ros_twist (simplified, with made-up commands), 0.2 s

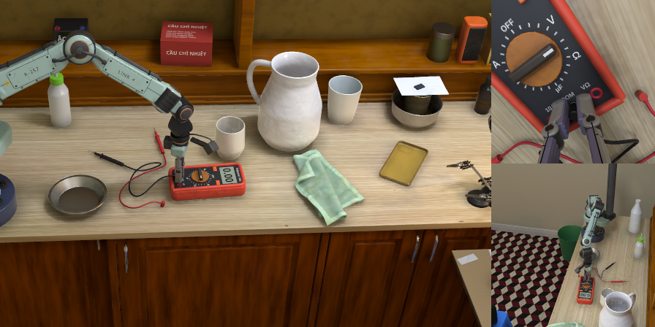R 428 207 51, -1 0 -100, 8 -100 0, 8. Camera 893 -1232 1368, -16 75 -64, 97 25 5

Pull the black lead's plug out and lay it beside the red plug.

twist: {linear: {x: 0.000, y: 0.000, z: 0.002}, angular: {x: -0.03, y: 0.20, z: 0.00}}
gripper: {position: 0.000}
